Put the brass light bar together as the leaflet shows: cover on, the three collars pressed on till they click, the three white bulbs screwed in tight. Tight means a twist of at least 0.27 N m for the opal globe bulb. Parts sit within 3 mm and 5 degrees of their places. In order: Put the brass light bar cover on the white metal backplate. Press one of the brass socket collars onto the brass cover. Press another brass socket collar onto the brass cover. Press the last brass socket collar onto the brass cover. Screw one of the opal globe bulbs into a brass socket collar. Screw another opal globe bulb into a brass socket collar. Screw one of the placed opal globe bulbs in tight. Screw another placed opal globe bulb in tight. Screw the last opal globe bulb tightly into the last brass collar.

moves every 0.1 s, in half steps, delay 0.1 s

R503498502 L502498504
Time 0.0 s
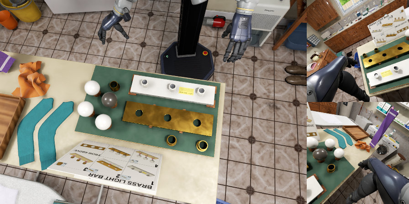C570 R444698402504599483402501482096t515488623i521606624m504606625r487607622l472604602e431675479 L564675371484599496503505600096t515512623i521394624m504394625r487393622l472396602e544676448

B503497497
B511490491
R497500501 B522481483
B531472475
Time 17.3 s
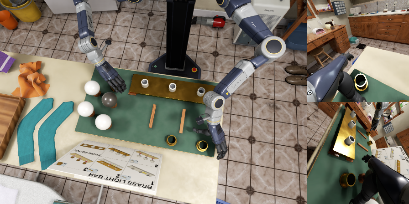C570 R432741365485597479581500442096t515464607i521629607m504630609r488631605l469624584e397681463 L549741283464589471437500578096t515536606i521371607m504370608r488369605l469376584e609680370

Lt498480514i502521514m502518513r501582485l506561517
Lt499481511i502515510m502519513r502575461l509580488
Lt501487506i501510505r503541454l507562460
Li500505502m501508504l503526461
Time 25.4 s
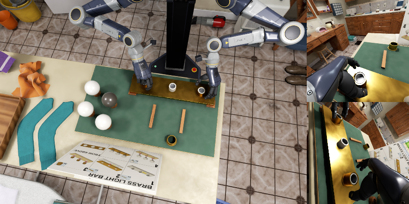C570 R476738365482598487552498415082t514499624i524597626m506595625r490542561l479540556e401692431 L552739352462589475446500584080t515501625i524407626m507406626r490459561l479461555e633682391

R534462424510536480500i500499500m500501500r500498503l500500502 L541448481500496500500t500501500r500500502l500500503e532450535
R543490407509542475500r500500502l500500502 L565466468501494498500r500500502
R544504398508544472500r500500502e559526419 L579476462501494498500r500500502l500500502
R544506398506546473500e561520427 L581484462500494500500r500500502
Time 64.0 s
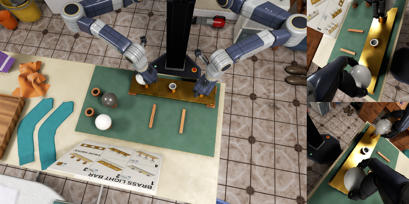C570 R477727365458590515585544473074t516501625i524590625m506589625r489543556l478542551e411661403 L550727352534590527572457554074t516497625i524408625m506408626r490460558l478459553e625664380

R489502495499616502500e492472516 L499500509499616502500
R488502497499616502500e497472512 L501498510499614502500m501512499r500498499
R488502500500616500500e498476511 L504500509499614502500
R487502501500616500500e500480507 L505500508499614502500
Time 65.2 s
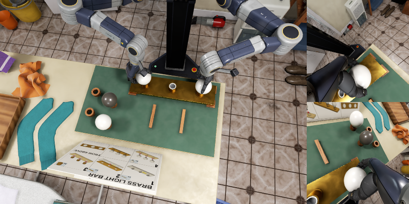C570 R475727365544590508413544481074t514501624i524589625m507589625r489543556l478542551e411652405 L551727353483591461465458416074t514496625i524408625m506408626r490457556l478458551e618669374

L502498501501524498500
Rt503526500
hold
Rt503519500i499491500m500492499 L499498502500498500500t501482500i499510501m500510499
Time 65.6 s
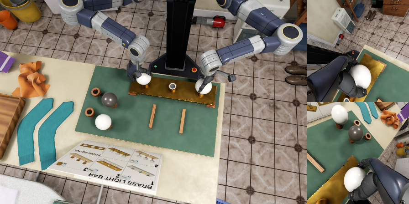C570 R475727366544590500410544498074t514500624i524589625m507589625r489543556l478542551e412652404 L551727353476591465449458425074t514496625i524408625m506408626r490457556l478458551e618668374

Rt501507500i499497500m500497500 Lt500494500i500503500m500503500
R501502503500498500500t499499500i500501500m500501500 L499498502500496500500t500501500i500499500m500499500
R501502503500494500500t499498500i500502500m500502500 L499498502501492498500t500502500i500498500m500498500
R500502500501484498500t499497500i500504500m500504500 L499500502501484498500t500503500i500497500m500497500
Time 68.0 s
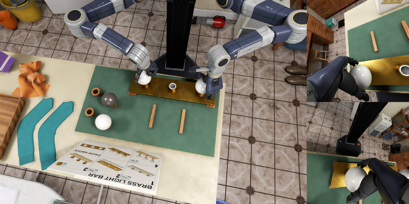C570 R476727366476591465550542575096t515491624i524602625m507602625r490540566l478539560e412667401 L551727352484590540467457584096t515509624i524398625m507398626r490460566l479460559e625659381

R492498502500384500500e509500489 L506498506500384500500
R493500500500392500500 L505498508500392500500
R496500502500432500500e505492496 L501500506501434498500
L500500504501478498500
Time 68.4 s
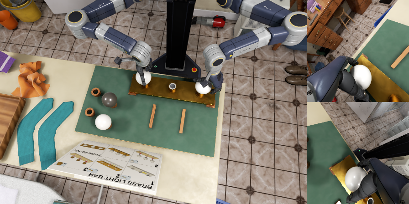C570 R475727366510590459480543588096t515491624i524602625m507602625r490540566l478539560e413667399 L551727352460590516416457533096t515509624i524398625m507398626r490460566l479460559e621658378

L499498502500496500500
R502498501500500500500
hold
hold
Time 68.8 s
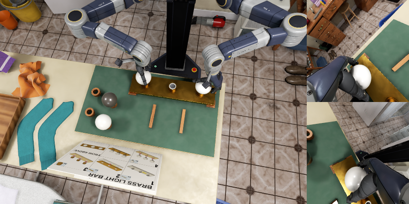C570 R476727366512591459476542587096t515491624i524602625m507602625r490540566l478539560e414666399 L551727352460590514414457529096t515509624i524398625m507398626r490460566l479460559e621658377

R499500502500502500500t500506500i500495500m500495500 L501500503500502500500t500495501i500504500m500503500
R499500502500506500500t500514500i500487500m500487500 L501500503500504500500t500487501i500512500m500511500
R501498503500508500500t500514500 L502500501500508500500t500488500m500511500
R501498503500510500500t500512500i500489500m500488500 L500498500500510500500t500491500i500510500m500511500
R502498501500516500500t500505500i499499500m500498500 L500498500499516502500t500503500i500499500m500499500
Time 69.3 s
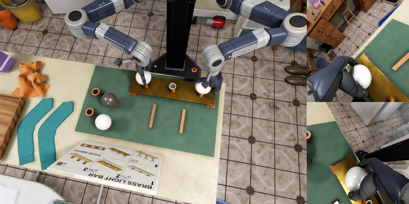C570 R475727366510591459479542588076t515502624i524592625m507593625r490540566l478539560e414666399 L551727352460590516415457532077t515499625i523407625m506406626r490460566l479460559e621659377

R503498502500530500500t501514501i499495501m499494500r500500498l500501498 L497498501499530502500t500494501i500503501m500502500r500500498l500500499
R506498502500564500500t502523500i499490501m499489499r500500497l501500497 L496498500499564502500t500484501i500508501m500506499r500500497l500500497
R508500503500596500500t502525499i499487501m499487499l501501497e497504501 L495498497500596500500t501477500i499512501m500511499e511498509
R509500501500610500500t501525499i499486501m500486499r500500497l501501497e493500507 L495498497498612499500t500480500m500511499r500500497
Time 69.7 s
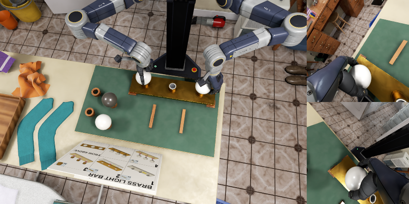C570 R476727366498591458504542591074t515504624i524593625m506593625r490540564l478539558e414667399 L551727352466590526428457554076t516497625i524407626m506407626r490460565l479460558e622660378

R508500498500614500500i498487500r500500497e491500511 L494500498497614501500t500480499i499513500m500512499r500500497l501499498
R507500497500614500500l500500498 L493500500499614502500l501499498
R505500496500614500500t501525498r500501497l500500498e488496516 L492498502499614502500t500479499r500500497l500499498e510520506
R504500493498614499500 L492498505499614502500r500500497l500500498
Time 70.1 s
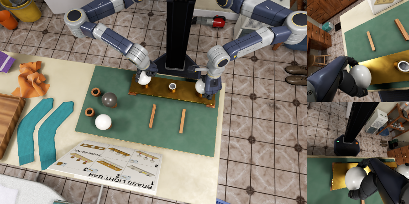C570 R476727366467591474571542556074t515504625i524592626m507592625r490540561l479540555e412667401 L551727352497590543495457590074t516497625i523408626m506408625r490460561l479460555e625661380

R500500493497614501500r500501497l500501498e486486517 L494498506499614502500e500514500
R500500493500614500500 L494498506499616502500r500499497l500500498e498516496
R497500493500614500500 L495498508497616501500e491518492
R494500494499614502500r500501498l500501498 L496498510497614501500e490522489
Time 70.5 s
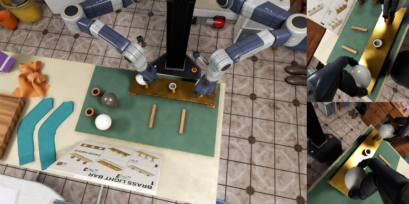C570 R476727366459591509589542481073t516504624i524592625m507592625r490541558l478541553e409664405 L550727352531590530566457562074t516497625i523408626m506408625r491460558l479460553e625664380

R493498496499614502500 L499498509500614500500t499479499r499499499l500499499e490522486
R492500497500616500500 L501498510500614500500e484516488
R491500499500616500500 L504498509499614502500e486514489
R491500499499614502500 L505498508499614502500t498480499r500498499e486510489
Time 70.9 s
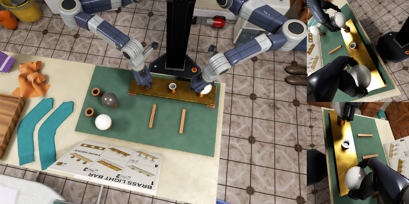C570 R476727365481591538542542420073t516504624i524592625m507592625r490542556l478542551e408658408 L550728352542590495590457489074t516497625i523408625m506408625r490459556l478459551e623668378

R492500502499614502500 L506498509500614500500e484508488
R491500504502614501500e504490493 L507498507500614500500e483504486
R491500506502614501500e512488484 L507498504500614500500e486500489
R493500507502614501500e515486481 L508498503500614500500e489496488
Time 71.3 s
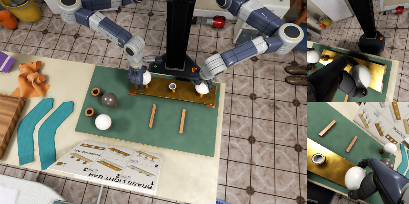C570 R476727365517591539466542416074t516503624i524592625m507592625r490542556l478542551e409654407 L550728353523591465550458424074t515497625i523408625m506408625r490457556l478458551e619670375

R495500508500614500500e514490483 L508498503500616500500e489494491
R495498511500616500500e517498480 L509498501500616500500e493492493
R498498511502608501500e515500481 L507498500500606500500e495492497
R497500508502566501500t499525499r500501500 L504498500501564498500
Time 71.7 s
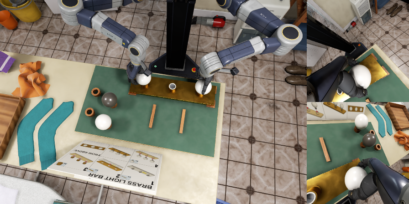C570 R475727365541590512414543473074t516504624i524592625m507592625r490542556l478542551e412652404 L551728352486591460473458414074t515497625i523408625m506408625r490457556l478458551e618669374

L501496503501522498500
R500498504
R500498504500500500500
hold
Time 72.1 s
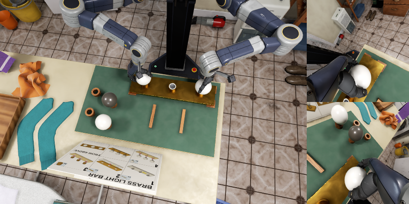C570 R475727365542591500409542500074t515503625i524591625m507592625r490543556l478542551e413652402 L551728352476591466449458425074t514497625i523408625m506408625r490457556l478458551e618668374

hold
hold
hold
L500496504
L498496506t501479500m501511499
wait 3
R500498504500496500500t499513500i499494501m500494500 L500496504500498500500t500489501i499506501m500505500
R501498503500494500500t499500500i500499500m500499500 L500496504500496500500t499500500i499500500m499500500
R501498503500492500500t500499500i500502500m500502500 L500496504500494500500t500501500i500498500m500499500
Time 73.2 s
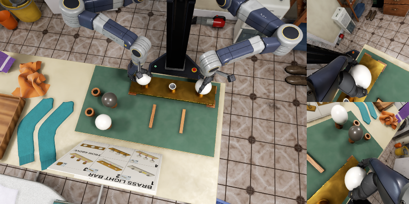C570 R475727365542591501409542499074t516503625i524591625m507592625r490543556l478542551e413652403 L551728352476591465450458424074t515497625i524408626m507408625r490457556l478458551e618668374

R501498503500484500500t499497500i500503500m500503500 L500496504500484500500t500503500i500497500m500497500
R501498498498446499500t499497500i500504500m500504500 L497498505501444498500t500503500i500496500m500496500e495506497
R503500495498404499500t499492500i500507500m500507500r500499502l500499501e489502514 L495500504501404498500t500508500i500493500m500492500r500501502l500501501e498506499
R504500493500386500500t500492500i500507500m500507500r500497503l500500503 L492500502500388500500i500493500m500493500r500504503l500501503
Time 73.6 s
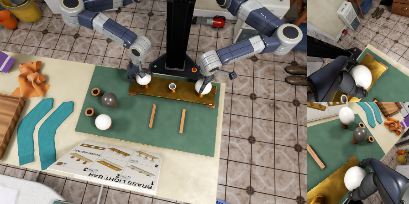C570 R475727366541591509412543480081t515499625i524595625m507595625r490543556l478542551e412652403 L551727353484591461467458415081t515501625i524405626m507405626r490457556l478458551e617669374

R505498496500384500500r500498506l500499504e485508516 L492498502500384500500t500506500r500501505l500501503e510506504
R507498497498384499500r500499504l501498506 L494498498500384500500r500501504l501501505
R507500500498384499500r500500503e487514513 L494498498500384500500r500498505l500500503e513498509
R509500501500384500500r500500502l501500502 L494498498500384500500r500501505l500500503
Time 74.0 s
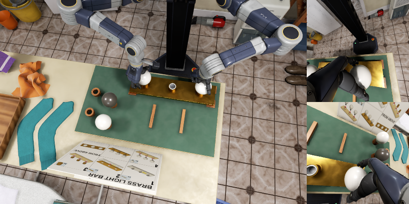C570 R476727365519590538459543419095t515492624i524602625m507602626r490540561l478540555e409654407 L550727353520591463543458420096t514509624i524397625m507398626r490459560l478460555e619670375

R508498503499382502500r500500502l500500502e494520501 L498500496500384500500r500501504l500500502e517492511
R507498504498382499500r500500502e497522501 L499500494500384500500
R506498506498384499500r500500502e499524497 L500498496500384500500r500500501
R506500509500384500500r500500502e505524489 L500498496500384500500l501500501
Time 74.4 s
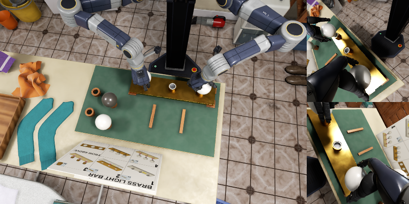C570 R476727365482591539538543418095t515492624i524602625m507602625r490540564l478540559e408658408 L550728352542591493589458484096t515508624i524398625m507398626r490460565l478460558e622668378

R506500509500384500500r500500502l501500501e508528484 L503498495500384500500
R504498509500384500500e507524485 L505498496500384500500l500501501
R501498510500382500500e512522481 L505500496500384500500l500501501
R499500509500382500500e512522481 L506500499500384500500
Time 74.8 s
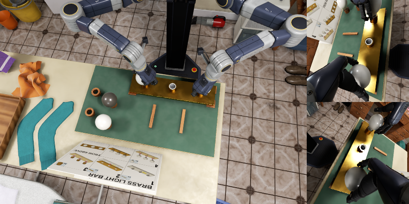C570 R476727366459591511588543478095t515492624i524602625m507602625r490540566l479539560e409663405 L550727352532591528568457559096t515508624i524398625m507398626r490460566l479460559e625664381

R496500510500384500500e515516481 L507498500500382500500
R496500510500384500500e514506483 L507498500501382498500
R496498507501384498500e514504483 L506498502501384498500
R494498506500384500500e511500486 L507500504500384500500
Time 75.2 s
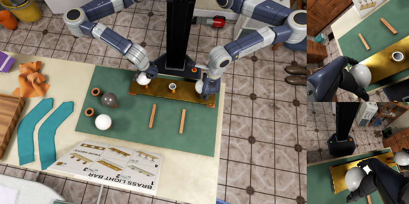C570 R476727366466591474572542555095t515492624i524602625m507602625r490540566l479539560e412667402 L551727352498590543496457590096t515508624i524398625m507398626r490460566l479461560e625659381

R492500505500384500500e510498488 L506500506500384500500
R492500505500384500500e508496491 L505498508501384498500
R493498503500392500500e507496493 L505498508501392498500
R494498501500434500500 L503500507500432500500e488510490
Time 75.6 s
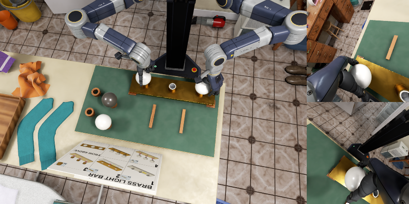C570 R476727366499591458503542591095t515492624i524602625m507602625r490540566l479539560e413666399 L551727352466590526427457554096t515508624i524398625m507398626r490460566l479461560e622657378

R499500502500478500500
R502500501
R502498501500500500500
hold
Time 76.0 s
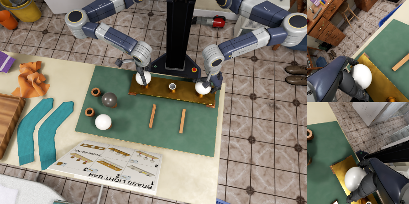C570 R476727366511591459476542587095t515492624i524602625m507602625r490540566l479539560e414666399 L551727352460590514415457530095t515508624i524398625m507398626r490460566l479461560e621659377

hold
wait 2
L500500500
hold
hold
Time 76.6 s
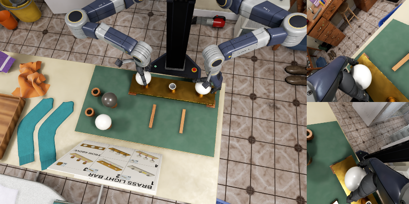C570 R475727366511591459476542587095t515492624i524602625m507602625r490540566l479539560e414666399 L551728352460590515415457530096t515508624i524398625m507398626r490460566l479461560e621659377

L501500503
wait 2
R501500503500502500500t500509500i499492500m500492500 Lt500490501i500507500m500508500
R501500503500504500500t500512500i499488500m500489500 L499498502500504500500t500486501i500510500m500511500
R501500503500506500500t500512500i500489500m500489500 L499498502500508500500t500487500i500510499m500511499
R501498503500510500500t500510500i500490500m500489500 L500500500500510500500t500490500i500509500m500511500
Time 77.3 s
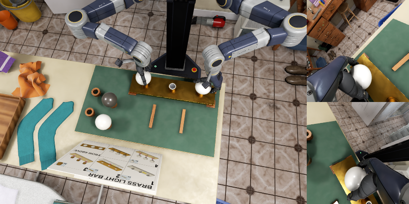C570 R476727366511591459477542588081t515499625i523594626m506595625r490540566l479539560e414666399 L551728352460590515415457531081t515500625i524405626m507404626r490460566l479461560e621659377

R502498501500518500500t500506501i500499501m500498500r500500499l500500499 L500500500500516500500t500498500i500501500m500502500
R502498501500530500500t501516501i499495501m499495500r500500497l500500497 L500498500498530499500t500488501i499504501m500505500r500500498l500500498
R504498500498564499500t502524500i499491501m499491499e499502502 L496498500500564500500t501478500i499508501m500508499r500500497l501500497
R506500502500596500500m499489499r500500497 L495498497500598500500t500477500i499510501m500510499
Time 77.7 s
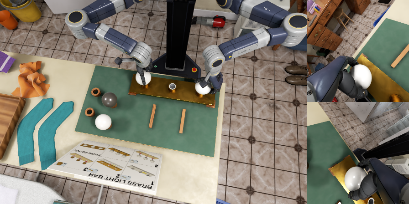C570 R476727366505591458490542590075t515502625i524593626m507593626r490540565l479539559e414667399 L551728352463590521420457543076t515498624i524407625m506408625r490460566l479461559e621659378

R509500501500610500500i499488500m500488499r500500497l501501498e493500503 L495500497499612502500t500477499i500513501m500513499r500500497l501499497e513504513
R507500500500614500500t503522499l501501498e491498511 L494500498499614502500r500500497
R507500497500614500500r500500497l501501498 L492500502499616502500l500500498
R505500496500614500500r500500497l500500498e489496514 L491500504499616502500r500500497l500500498e508516505
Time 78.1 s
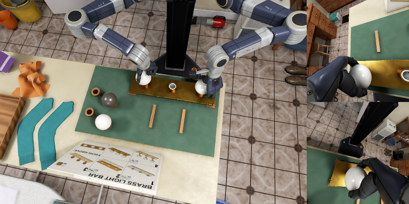C570 R476728366473591468557542570074t515503625i524592626m506592625r490540561l479540556e412667401 L551728352488590542476457587074t515496625i524407626m506408625r490460562l479460555e624659380

R503500495498614499500 L491500506499616502500e503514502
R500500496498614499500t501523499r500501497l500500498 L493500507499616502500r500499497l500499498e498518499
R499498494500614500500e489484517 L494500510500616500500e499522494
R498498496500614500500i498489500l500501498 L495500511500616500500e495526492
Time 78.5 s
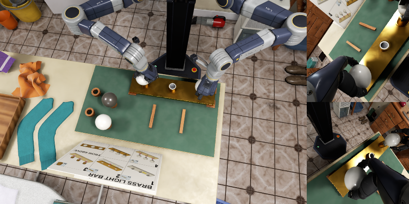C570 R476728365458591500591542501074t516503625i524592626m506592625r491540558l479540553e410665404 L550728352524590535552457574074t515496625i524407626m506408625r490460559l479460553e625663381

R496500495499614502500 L495500511499616502500r499499498l500499498e492524490
R495500497500614500500r499501499 L497500512499614502500e487522487
R494498498500616500500 L500500512500614500500e484514488
R493498500500616500500 L502498511500616500500m501513499r500498499e481514485
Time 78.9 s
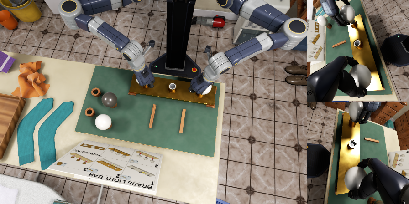C570 R476728365473591532559542431074t515503625i524592625m506592625r490541557l478541552e408660407 L550728352542591503590458507074t514496625i524407626m506408625r490458556l478459551e623667379

R493500500499614502500r500502499 L505500510500616500500e483512486
R493498503499614502500 L507500512500616500500e484508488
R492498505500614500500e504490493 L508498510500616500500e484504488
R492500505500614500500e511490486 L508498505502612501500e487502487
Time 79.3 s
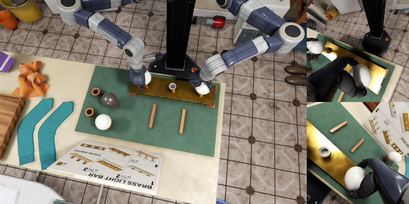C570 R476728365507591542485542411074t516503625i524592625m506592625r490543556l478541551e409655408 L550728353529591469562458434074t514496625i524408626m506408625r490457556l478459551e620669376

R494500506502616501500e517486480 L508500505502596501500e488498492
R495498508502616501500e517492480 L510500504500576500500t497476498i499512500e492496495
R497498508500614500500e515500481 L504500500500546500500t492476498m501511499
R499498509500606500500e515500481 Lt489476498i500510500
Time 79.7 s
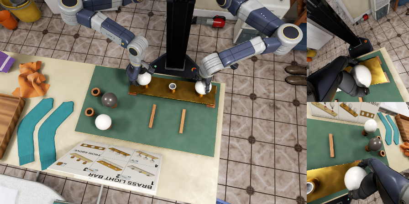C570 R475728365537590521421543455074t516503625i524592625m506592625r490543556l478541551e411652405 L551728353501591458504458409073t522497625i523409626m505409625r490457556l478459551e618669375

R498498506500566500500 Lt487477498m502512499
hold
Lt485477498
R499498502500500500500
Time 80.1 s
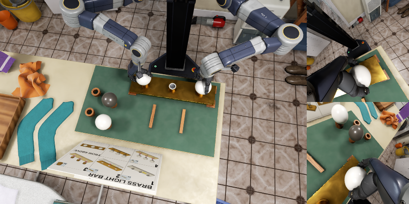C570 R475728365543591500409543499074t515503625i524592625m506592625r490543556l478541551e413652402 L551728353498591458498458409073t522496625i523409626m505408625r490457556l478459551e618669375

Lt485476498m502512499
Rt501517500i499491501m500491500 Lt492483499i500507500m501509499
R499498502500498500500t501506500i500497500m500497500 Lt497494500i500502500m501503500
R499498502500496500500t500499500i500501500m500501500 L496498502t501501500i500499500m500499500
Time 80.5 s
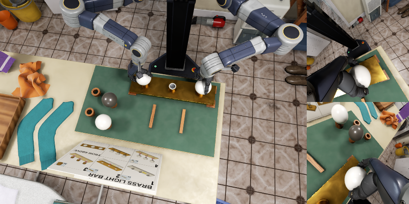C570 R475728365542591500409542499074t515503625i524592625m506592626r490543556l478541551e413652402 L551728353498591458498458409073t519497625i524409626m506408625r490457556l478459551e618669375

R499498502500494500500t500498500i500502500m500502500 Lt501502500i500498500m500498500
R500498500500484500500t500497500i500503500m500503500 L498494503t500503500i500497500m500497500
R501500498500446500500t500496500i500504500m500504500 L498476511t500503500i500496500m500496500
R502500497500406500500t500491500i500507500m500508500r500498504l500499502e489500514 L501454517499496497500t497511499i500490499m500490500r500502504l500500503
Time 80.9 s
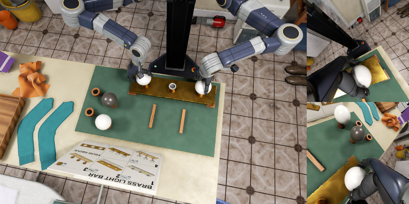C570 R475728365542591503410542493079t515500625i524595625m506594626r490543556l478541551e413653403 L551728353498591458497458409079t521499625i524406625m506406625r490457556l478459551e618669374

R505498496500388500500i500506500l500498506 L499438516503472495500t496510499i500492500l500501503
R505498496500384500500i500504500r500498507e489506514 L499430509508446495500t496507499i500494500r500502507l501502506
R507500497500382500500r500500504l500499503 L502436497510424495500t497502500r500500504l500501503e499466502
R507500500498382499500r500500502l501500502 L513448487513410494500r500500503l501502503e505468508
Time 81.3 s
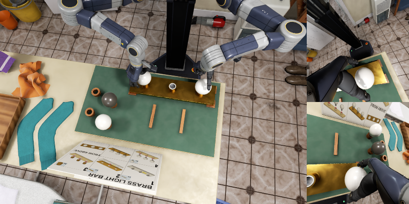C570 R476728365527590533442543431095t515492624i524602625m506602626r490541560l478539556e410653406 L551715356509592461515461409096t517510624i524396625m506396625r490459560l478460554e618663374

R509498501498384499500r500500502l501500502 L530468476515404495500r500500502l501501503e521482518
R508498503500384500500 L544488469515404498500t499500500r500500502e533498526
R508498505500384500500r500500502l500500502 L552502467515404502500r500500502e541508533
R508500505498384499500r500500502 L554508468514406504500r500500502e545512541
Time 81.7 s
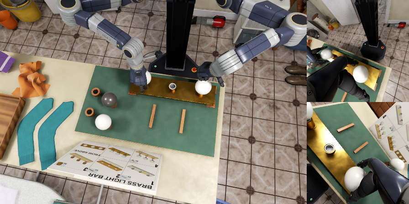C570 R476728365491590542518543412096t515491624i524602625m506602626r490541564l479539559e408657407 L557708351531594488571468437096t516510624i524398625m506396625r490459564l479461558e622658378

R507500507498384499500 L555508469513406506500l500500501e545510545
R505498510500382500500r500499501 L557506467512404508500r500501501e546510551
R502498511500382500500 L555506469508404510500e548512559
R501500510500384500500 L556508472507406512500e546512565
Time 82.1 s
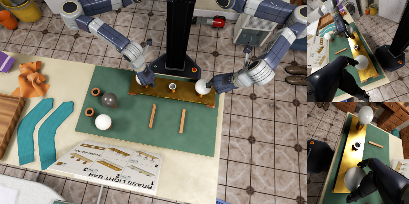C570 R476728365462591519581542459096t515491624i524602625m506602626r490541566l478539560e409662406 L569710345524595520597476500096t515511624i524398626m506396625r490459566l479461559e633661389

R499500509500384500500 L558508473504406512500e543510570
R496498510500384500500 L558508473501406513500e540504578
R495498508500384500500 L556508476499406513500e535498582
R493500507500384500500 L556508476498404515500e528490579
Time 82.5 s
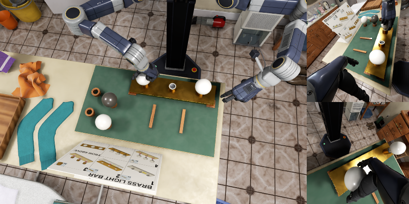C570 R476728366461591483583542537096t515491624i524602625m506602626r490540566l479539560e411665402 L581712338494595531574483565096t515511624i524398626m506396625r490460566l479461560e643663405

R493500507500384500500 L555508478494404513500e519478574
R491500506501386498500 L551508480492408512500e511466564
R491500504501398498500 L541508484492418509500e501450543
R492500502500412500500 L535508487491428506500e492440523
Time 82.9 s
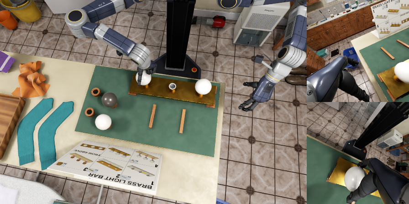C570 R476728366489591459524542588096t515491624i524602625m506602626r490540566l479539560e413666400 L592714332467594513513491599096t515511624i524398626m506396625r490460566l479461560e647658422

R493500500499428502500 L531510489492434505500e494464513
R497500501500458500500 L530512491492436505500e502512504
L528514489492436505500e510560495
L529514488491440504500e510590488
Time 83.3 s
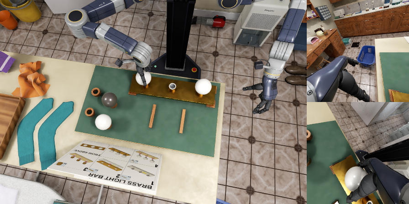C570 R476728366511591459476542588096t515491624i524602625m506602626r490540566l479539560e414666399 L600717328463592489462496592096t515511624i524398626m506396625r490460566l479461560e647652426

L530522486493458500500e506586487
L524530489496480500500
L512520493
L503504499500498500500
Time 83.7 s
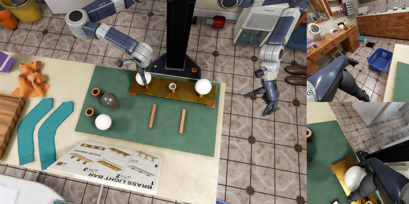C570 R476728366511591460476542587096t515491624i524602625m506602626r490540566l479539560e414666399 L606722325467591473435500576096t515511624i524398626m506396625r490460566l479461560e649668425

hold
hold
hold
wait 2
R496500502
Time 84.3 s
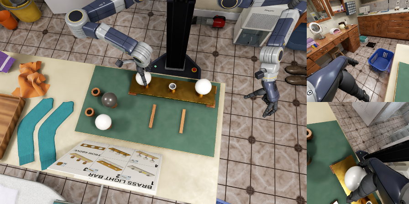C570 R476728366511591459476542588096t515491624i524602625m506602626r490540566l479539560e414666399 L607722324468591473435499576096t515511624i524398626m506396625r490460566l479461560e649669425

hold
hold
hold
R501498503500502500500t500506500i500495500m500496500
R501498503500504500500t500513500i500488500m500489500
